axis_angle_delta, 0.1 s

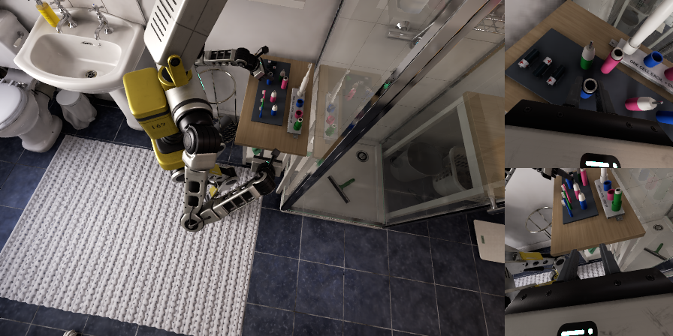R 288 -247 136, 44 69 -58, 84 -54 0, 39. L 495 188 61, 71 -12 -69, -16 -99 0, 25. Base. Camera 42 -573 973, 18 32 -93, 93 -37 5

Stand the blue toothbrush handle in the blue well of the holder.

left position: 0.0 -0.2 0.3; gripper: 0.1
base: 0.0 0.0 0.0
